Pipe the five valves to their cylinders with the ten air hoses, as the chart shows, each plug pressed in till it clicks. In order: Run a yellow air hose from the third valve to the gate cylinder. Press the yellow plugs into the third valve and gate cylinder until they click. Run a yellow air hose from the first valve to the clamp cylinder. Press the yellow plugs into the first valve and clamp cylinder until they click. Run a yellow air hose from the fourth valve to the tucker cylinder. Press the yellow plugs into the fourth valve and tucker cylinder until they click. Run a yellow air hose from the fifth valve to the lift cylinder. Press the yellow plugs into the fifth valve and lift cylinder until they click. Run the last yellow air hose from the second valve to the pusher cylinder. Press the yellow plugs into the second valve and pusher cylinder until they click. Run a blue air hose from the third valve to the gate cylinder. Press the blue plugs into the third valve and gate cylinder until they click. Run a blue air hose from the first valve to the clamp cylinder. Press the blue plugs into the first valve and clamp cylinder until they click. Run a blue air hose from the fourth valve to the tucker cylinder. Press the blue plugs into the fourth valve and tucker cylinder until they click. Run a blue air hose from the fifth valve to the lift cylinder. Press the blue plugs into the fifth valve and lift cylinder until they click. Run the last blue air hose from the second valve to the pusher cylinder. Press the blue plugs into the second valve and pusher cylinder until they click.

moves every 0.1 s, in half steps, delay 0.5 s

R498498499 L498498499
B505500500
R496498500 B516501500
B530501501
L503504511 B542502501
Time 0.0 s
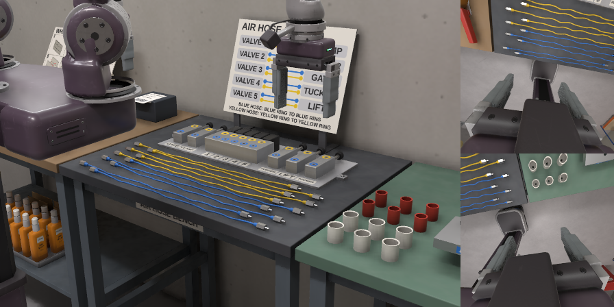C520 R531576519499600500577500437094e481470513 L424575627499600500578500438094e393466594

B549502501
B549502501
B544502501
B533502501
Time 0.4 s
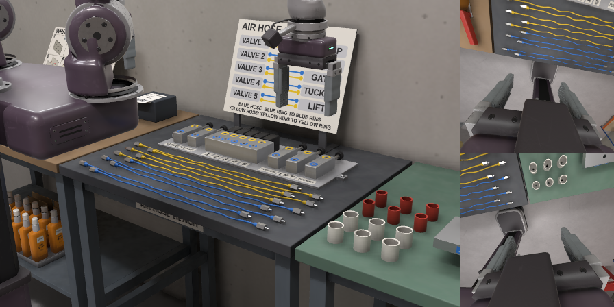C520 R533575521500600501577501437094e483470516 L425575629500600500578500438094e395466596

B518501500
hold
hold
R498498496
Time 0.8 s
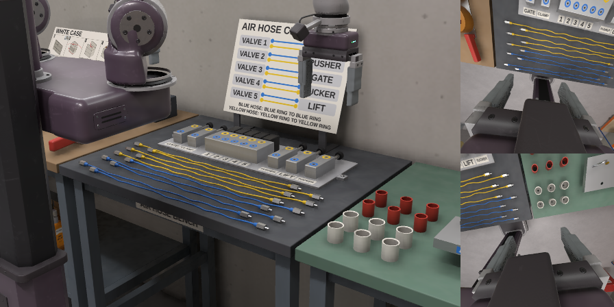C520 R547576541499600500578501437094e494470532 L439576648499600499578500438094e406466612

hold
hold
hold
hold
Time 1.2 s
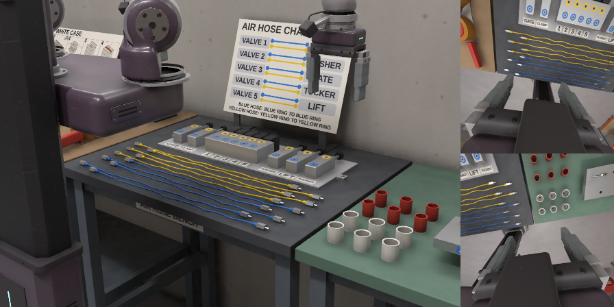C520 R549575545499600500578501437094e499470539 L442575652499600500578500438094e411465619

hold
hold
hold
R495514520494488499460 L492514514499510506460
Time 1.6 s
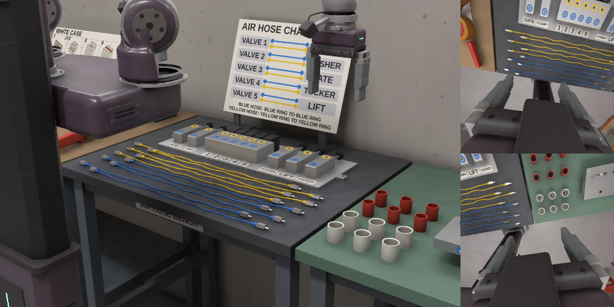C520 R550576545499600500578501437094e500470539 L442575652499600500578500438094e411466619

R491528542487478499460 L485530528499522513460
R488534551482472499460 L483536536499530518460
R488534551482468499476 L480536537498532520479
R486536550483466497500 L479538534498532520500
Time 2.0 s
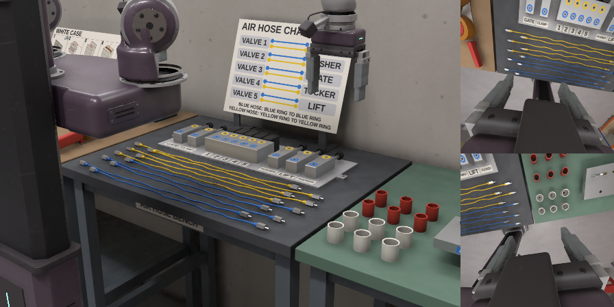C520 R550576545499600500578501437094e500470539 L442575652499600500578500438094e411466619

R486536550483468497500 L478538533500532519500
R486536550483468497500 L478536533500534519500
R486536550482466499500 L479536534499534521500
R488536551480466498500 L481538535499534521500
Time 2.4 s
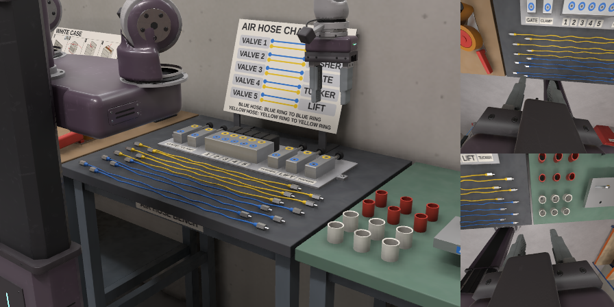C520 R548582553501599490587494451037e502473545 L439581658489599499566506425035e416470625

R487536553481468496500 L481540535500534519500
R487536553483468497500 L480538533500534519500
R486536550482466499500 L480538533499534521500
R487538548482466499500 L480538533499534521500
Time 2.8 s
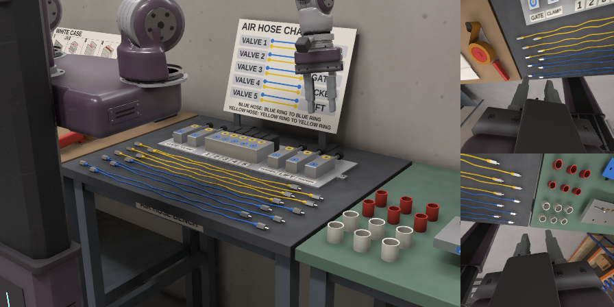C520 R545590564507597477596488476034e504478556 L435590666475597501545513412034e422477633

R487542548483466497500 L483540532500534519500
R488544547483468497500 L484544530500534519500
R489544545483468497500 L484546530499534521500
R490546540483466497500 L484548527499534521500
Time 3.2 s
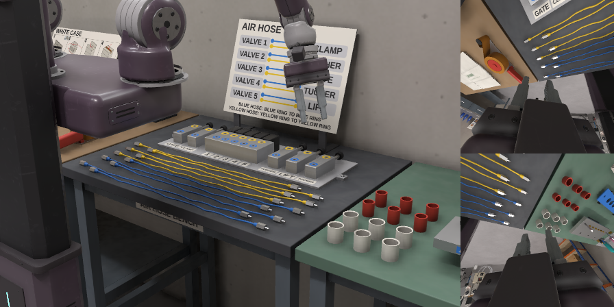C520 R543600577517592465599485507034e504488572 L431599674460591508516516403034e429489641

R489550538482466499500 L486550524500534519500
R490552536482466499500 L487552522500534519500
R492554533483466497500 L488554521500534519500
R491556530483466497500 L489556519500534519500
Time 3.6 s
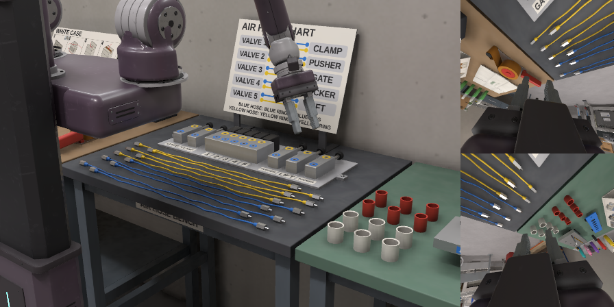C520 R541608586527587458594485529034e502497582 L428608681451586517492515401034e433497644

R492556528482468499500 L490556517500534519500
R494556526483468497500 L492556516499532518500
R496554523485470498500 L494556515500530516500
R493550519491480499500 L493550512500522512500
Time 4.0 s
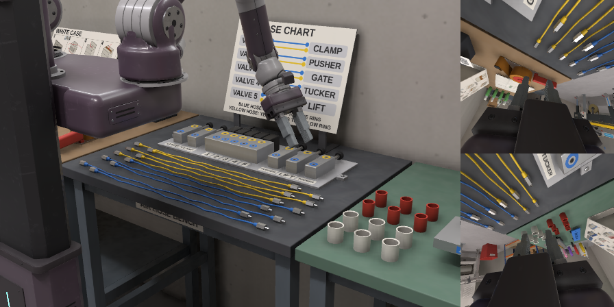C520 R539619595539580455583490554034e499510592 L425619687444578528466510406034e437510647

R495542516498490499500 L493542508
R498524508500496500500 L495524504502504501500
hold
hold
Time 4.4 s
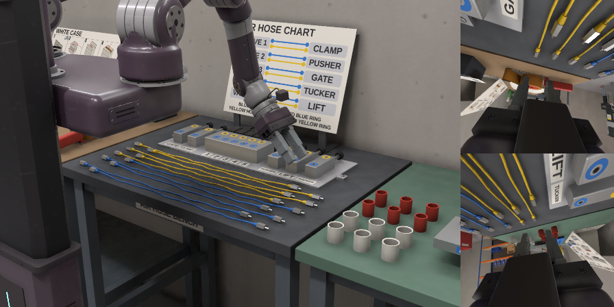C520 R537632601551573455568498574034e494525600 L423632691442571541445502417034e440525649

R499498497
hold
hold
hold
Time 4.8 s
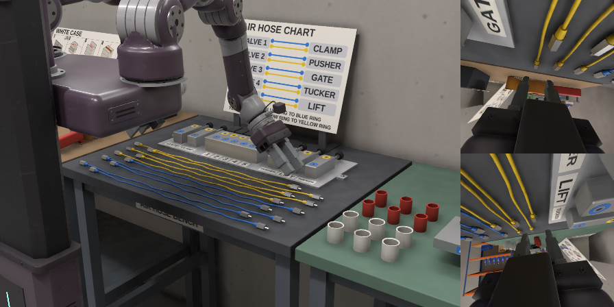C520 R536640604554571456562500578034e492535602 L422639693442568545439500421034e440535649

hold
L499496497
hold
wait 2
R499522497498500499486 L503520502500500500486
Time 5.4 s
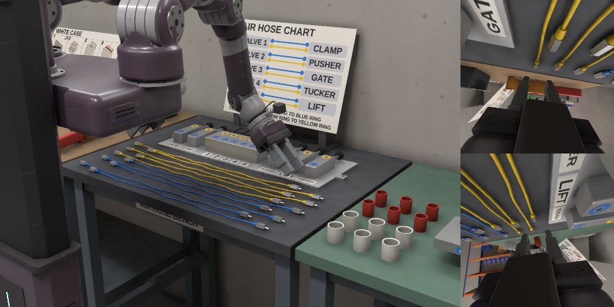C520 R536640604554572456562500578034e492535602 L422639693442568545438500421034e440535649

R500544496499500497500 L509538505
R500544496 L509540505
R499532497 L503530502
R498518499 L499518497
R497508498 L498506496
